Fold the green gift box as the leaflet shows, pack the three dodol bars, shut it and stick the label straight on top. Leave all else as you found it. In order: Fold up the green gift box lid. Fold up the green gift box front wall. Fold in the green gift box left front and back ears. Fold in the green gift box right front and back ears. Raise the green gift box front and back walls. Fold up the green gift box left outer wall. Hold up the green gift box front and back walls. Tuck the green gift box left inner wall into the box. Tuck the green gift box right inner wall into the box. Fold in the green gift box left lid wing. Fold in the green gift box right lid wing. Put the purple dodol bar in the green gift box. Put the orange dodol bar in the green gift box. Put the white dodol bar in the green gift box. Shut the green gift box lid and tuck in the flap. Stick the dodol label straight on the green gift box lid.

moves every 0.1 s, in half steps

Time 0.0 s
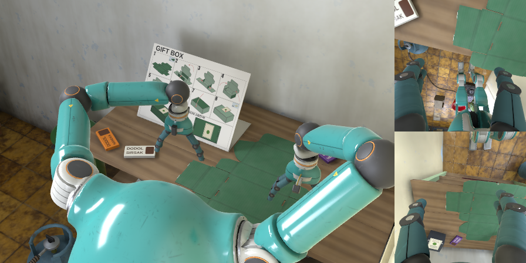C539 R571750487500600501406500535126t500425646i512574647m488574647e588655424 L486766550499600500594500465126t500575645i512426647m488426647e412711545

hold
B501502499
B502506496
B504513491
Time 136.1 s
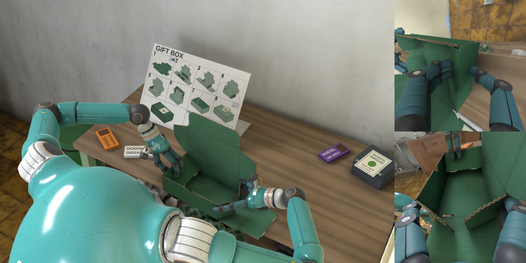C539 R526797533419540542551512585126t500419642i512577644m488578644e571766434 L479796556545583469432555548031t500525646i512477646m488477646e378746573

Rt500505503i500500501m500493504 L504506496500500502500i500502501
Rt500504502i500501500m500494503 L509506495508500515500m500502500
Rt500505502m500493503 L513504493515500526500t500497499
L513504493519500530500
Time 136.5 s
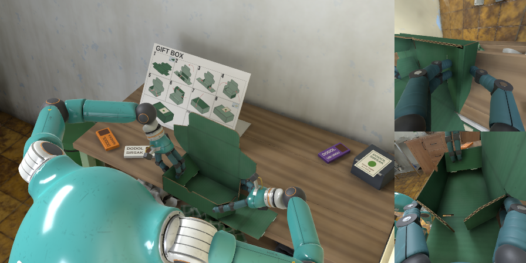C539 R527797533419540542551512585126t500419642i512578644m488578645e571766434 L480796556534591476425541552031t500526646i512477647m488477646e384744574

Rt500504502m500494502 L511506493521500530500i500502499
L509506493521500530500t500495499
L509506493521500530500
Rt500506503i500498501m500492504 L509506493521500530500t500494499
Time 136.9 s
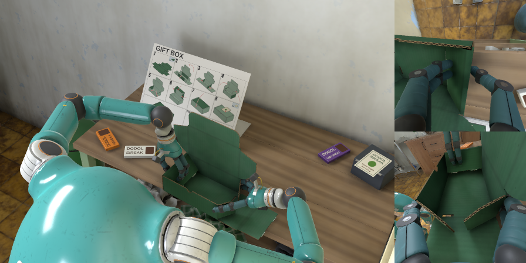C539 R526797533419540542551512585126t500419642i512578644m488578644e571766434 L481797556512599492419515556031t500527646i512478646m488478646e399740576

Rt500507503i500497501m500490504 L509506495521500532500t500493499
L507508495521500532500
Rm500491503 L507506495521500530500t500492498i500499500m500500501
Ri500499501m500491504 L507506495521500530500t500492498
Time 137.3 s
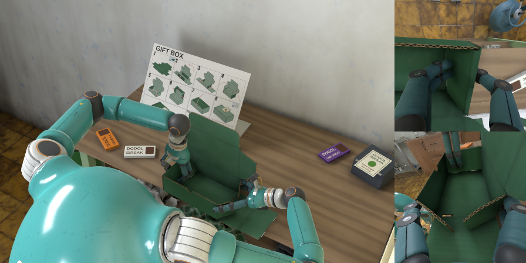C539 R527797533419540542551512585126t500419642i512577644m488577645e571766434 L481798556489599508418486556031t500527646i512478646m488478647e415737575

Rt500506503 L507506493521500532500t500491497e579480481
Ri500500501 L505506492521500532500m500499500e581464477
Rm500492503 L505504494519500526500t500490497e571460478
Rt500505502m500494502 L504502496512502515500
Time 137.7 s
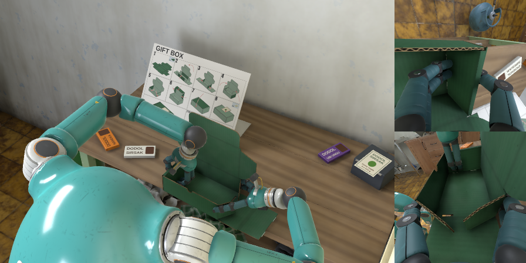C539 R527797533419540542551512585126t500419642i512578644m488577645e570766434 L481799555469592522424462552031t500526646i512478646m488477647e431731571

Rt500504502i500500499m500495502 Lt500490497i500499500
Rm500496502
Rm500497502 Lt500490497i500499501
Rm500495502
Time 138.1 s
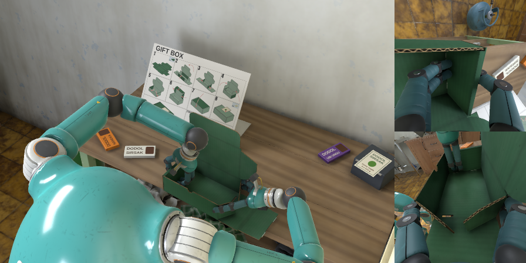C539 R527797533419540542550512586126t500418642i512578643m488579645e571766434 L481799556468592523424461552030t500524645i512477647m488477647e432730570

Rt500506503i500497502m500493503 Li500504499m500506498
L502498496t500484494i500512496m500513496e504488498
Rt500507503i500496502m500493503 L500498498t500476490i500519493m500519493e502480500
L498496500t500476490m500517494e502480500
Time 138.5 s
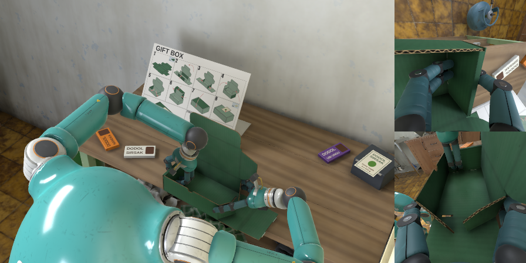C539 R527797533419540542550512586126t500419642i512577644m488577645e571766434 L481799556468592523424461552024t500522645i512481645m488481645e432728570

Rt500506503i500497501m500495502 L498498500t500476490e500486500
Ri500498501 L498498500i500514495m500515495e500492500
Rm500494502 L498500500i500512496m500513496e500496500
Ri500499501m500496502 Lt500478490i500512496m500513496
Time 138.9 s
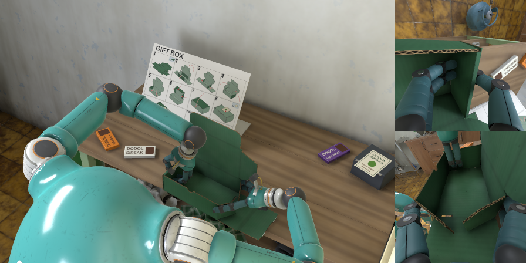C539 R527797533419540542550512586126t500419642i512577644m488577645e570766434 L479798556468592523424461552012t500516643i512486644m488486644e432726571

Rt500505502m500497501 Lt500480491i500512496m500513496
Rt500504502i500499500 L504498496t500480491
Ri500499500m500497501 L504498496498500500500i500510497m500511496
Lt500481491
